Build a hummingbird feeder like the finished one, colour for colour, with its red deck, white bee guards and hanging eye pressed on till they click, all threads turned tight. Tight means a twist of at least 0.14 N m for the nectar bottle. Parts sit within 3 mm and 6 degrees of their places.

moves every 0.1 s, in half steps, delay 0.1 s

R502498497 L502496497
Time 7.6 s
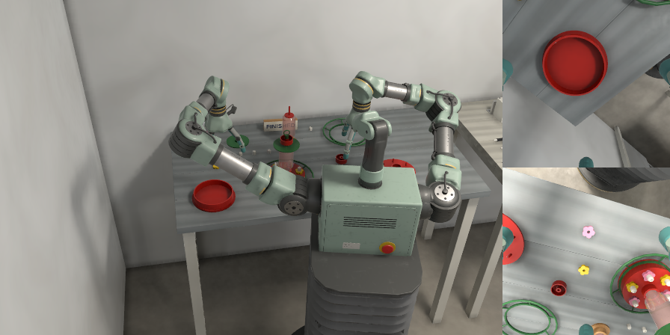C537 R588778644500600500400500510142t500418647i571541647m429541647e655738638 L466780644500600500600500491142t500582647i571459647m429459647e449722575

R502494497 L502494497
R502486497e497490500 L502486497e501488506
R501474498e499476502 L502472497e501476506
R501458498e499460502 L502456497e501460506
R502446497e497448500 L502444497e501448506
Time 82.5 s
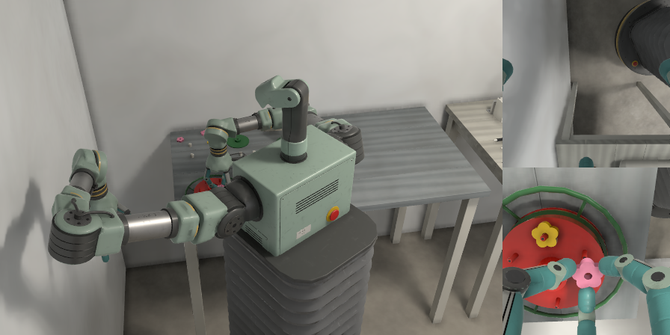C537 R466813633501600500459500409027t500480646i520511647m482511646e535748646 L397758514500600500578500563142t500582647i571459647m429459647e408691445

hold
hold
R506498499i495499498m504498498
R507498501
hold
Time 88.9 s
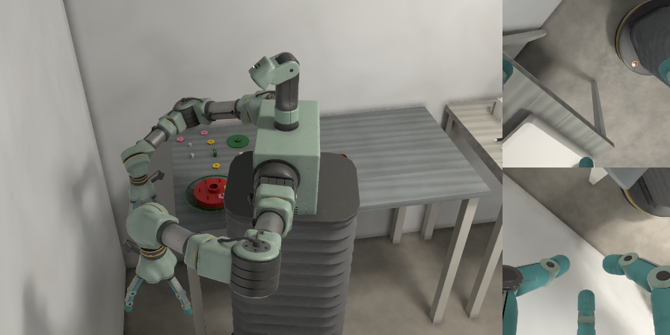C537 R401814594500600501537501407037t500473647i523513647m477513647e439748653 L443758462500600500506500600142t500582647i571459647m429459647e502691423

B510484555
B509486546
B507489538
B505491528
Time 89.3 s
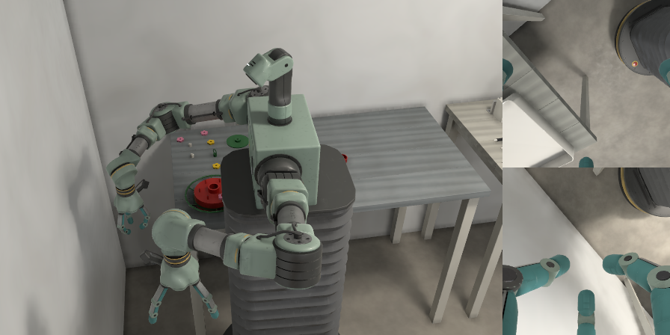C537 R394814581500600501551501414037t500473647i523513647m477513647e421748645 L456758457500600500490500600142t500582647i571459647m429459647e520691428

B503495518
hold
hold
hold
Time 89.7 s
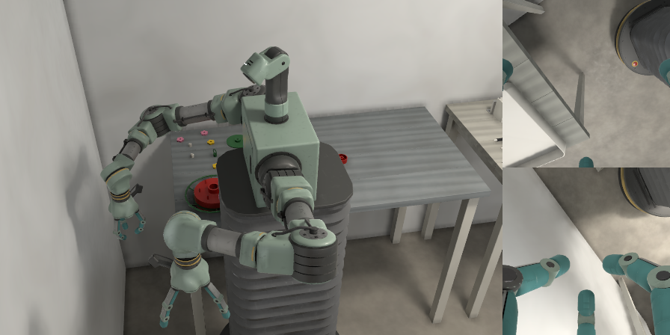C537 R391814576500600501556501417037t500473647i523513647m477513647e415748641 L461758455500600500484500599142t500582647i571459647m429459647e527691431

hold
hold
hold
R501496521
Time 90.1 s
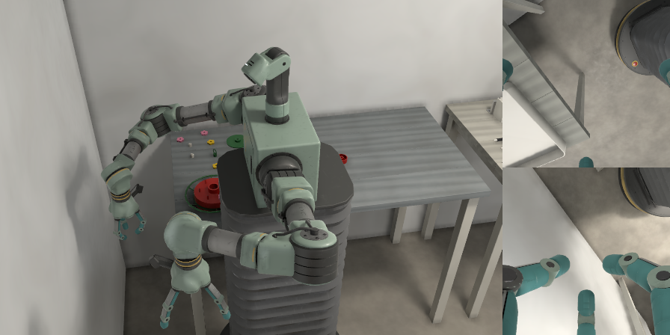C537 R392814576500600501556501417037t500473647i523513647m477513647e415748642 L461758455500600500485500599142t500582647i571459647m429459647e526691431

R502494542500502500500
R506496571500504500500
R512498593
R517504615500506500500
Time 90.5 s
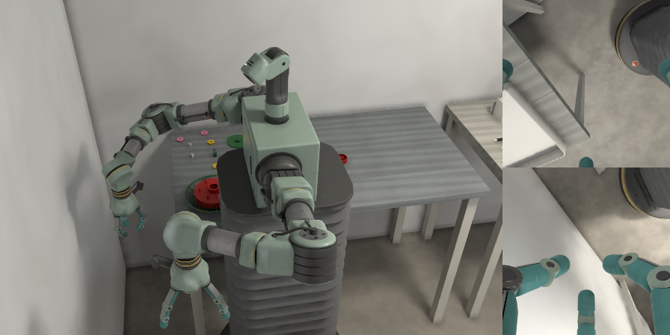C537 R392813581500600501555501417037t500473647i523513647m477513647e416747646 L461758455500600500485500599142t500582647i571459647m429459647e526691431

R522504631500506500500
R522504641500508500500
R524504645500508500500
R524506645500508500500
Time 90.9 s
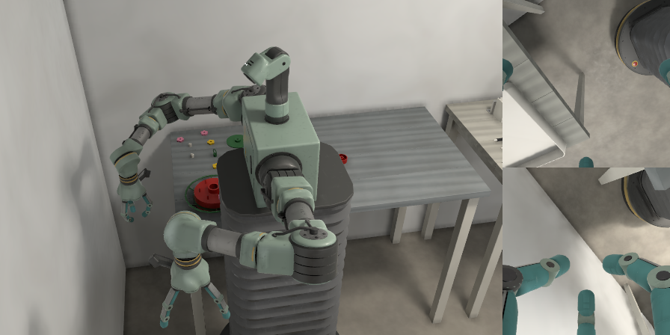C537 R394814600500600501553501415037t500473647i523513647m477513647e423747664 L461758455500600500485500599142t500582647i571459647m429459647e526691431

R525506644500508500500
R525506644500508500500
R525504644500508500500
R522504644500508500500
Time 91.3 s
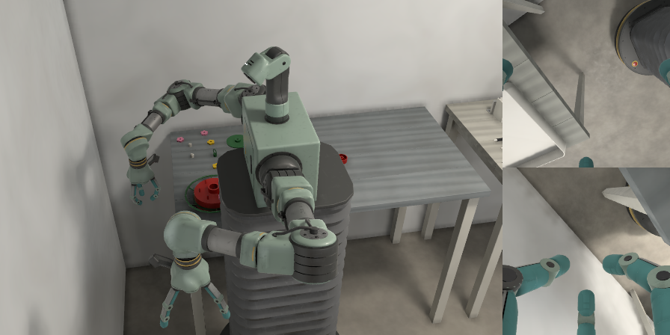C537 R398816624500600501549501413037t500473647i523513647m477513647e435745682 L461758455500600500485500599142t500582647i571459647m429459647e526691431

R522504644500508500500
R522506644500508500500
R524506645500508500500
R522504644500508500500
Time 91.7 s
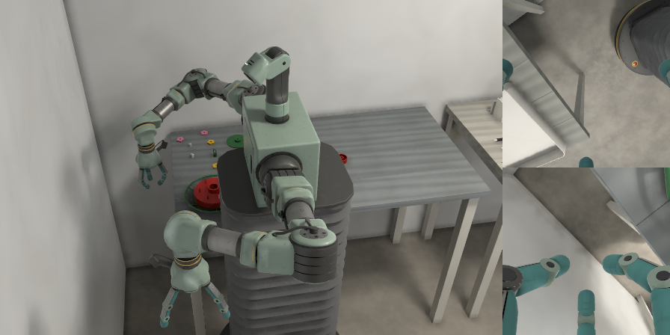C537 R401817647500600500545500411037t500473647i523513647m477513647e449741696 L461758456500600500485500599142t500582647i571459647m429459647e526691431

R525504644500508500500
R524504642500508500500
R524506642502508501500
R524504642502508501500
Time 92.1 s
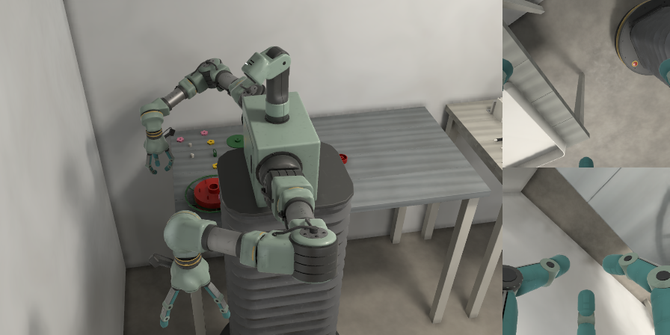C537 R405818670500600500541500409037t500473647i523513647m477513647e462736705 L461758456500600500485500599142t500582647i571459647m429459647e526691431

R524504642502508501500
R525504644500508500500
R524504642500508500500
R525506644500508500500
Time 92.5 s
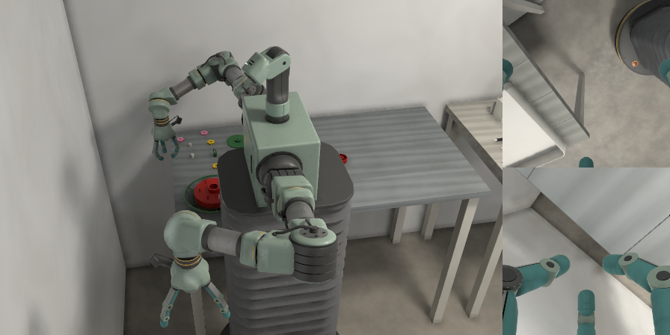C537 R408819693500600500537500407037t500473647i523513647m477513647e471732709 L461758456500600500485500599142t500582647i571459647m429459647e526691431

R524504642502508501500
R524504642502508501500
R523504640502508501500
R522504631500508500500
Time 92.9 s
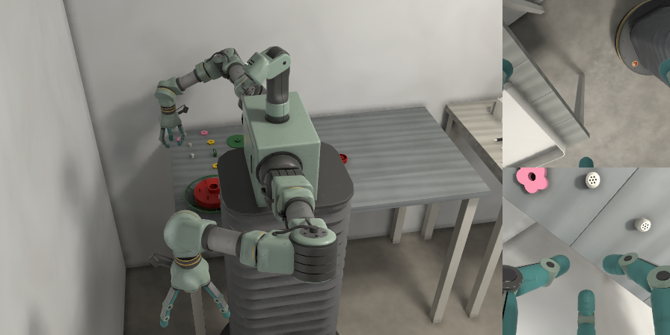C537 R412820717500600500532500405037t500473647i523513647m477513647e475730711 L461758456500600500485500599142t500582647i571459647m429459647e526691431

R519502616500508500500
R515502588
R512500560
R508498532
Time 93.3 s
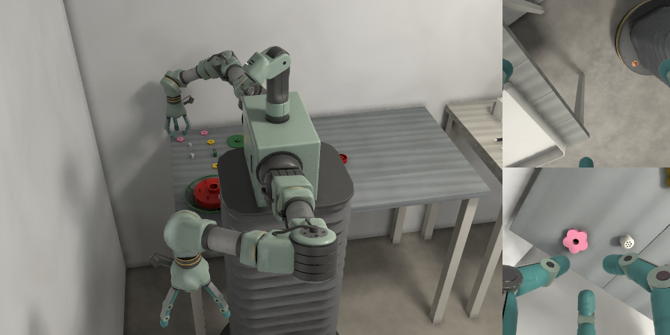C537 R415821737500600500528500404037t500473647i523513647m477513647e473732710 L461758456500600500485500599142t500582647i571459647m429459647e526691431

hold
hold
hold
hold
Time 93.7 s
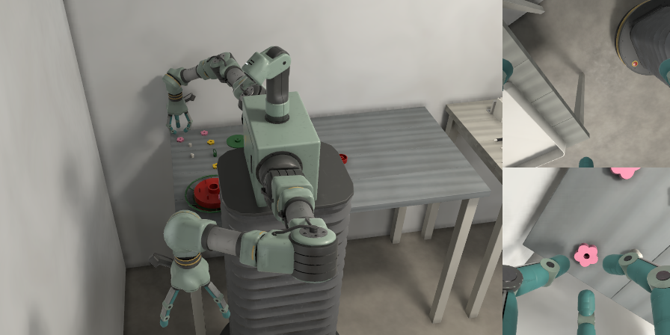C537 R415822741500600500528500404037t500473647i523513647m477513647e472733709 L461758456500600500485500599142t500582647i571459647m429459647e526691431

hold
R501496498
hold
R502496497
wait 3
R500520497t500498500i502501500m498501500
R500544497
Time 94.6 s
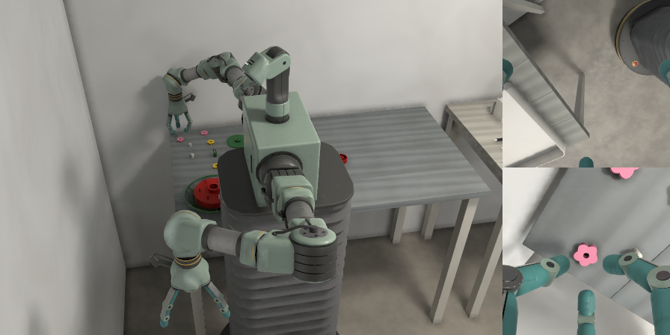C537 R415822741500600500528500404037t500473647i523513647m477513647e472733709 L461758456500600500485500599142t500582647i571459647m429459647e526691431

R500562497t500498500m498501500e469532481
R501562498e469534481
R500544500e474528485
R501528498
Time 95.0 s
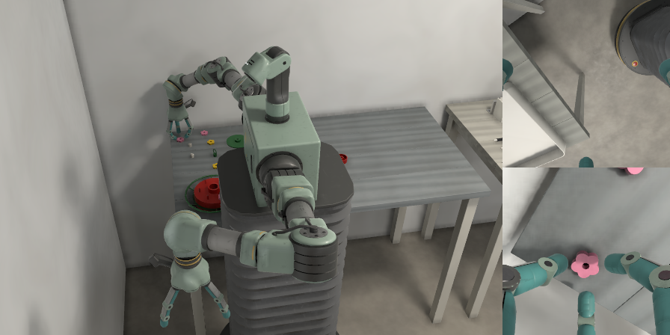C537 R415830740500600500528500404041t500471647i525514647m475514647e468738707 L461758456500600500485500599142t500582647i571459647m429459647e526691431

hold
hold
hold
R503500500
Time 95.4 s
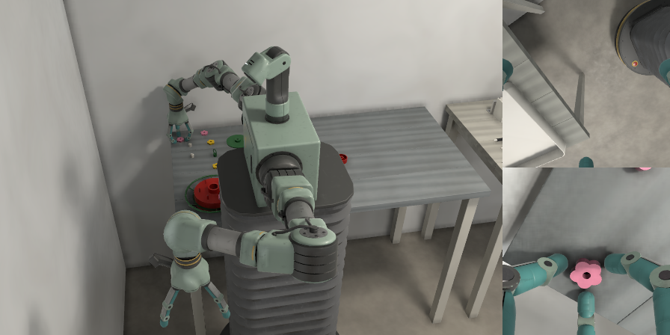C537 R415834740500600500528500404041t500471647i525514646m475514647e466740706 L461758456500600500485500599142t500582647i571459647m429459647e526691431

hold
Ri500501500
Rt500505500i496498500m504498500
hold
Rt500505500
Rt500505500i496498500m504498500
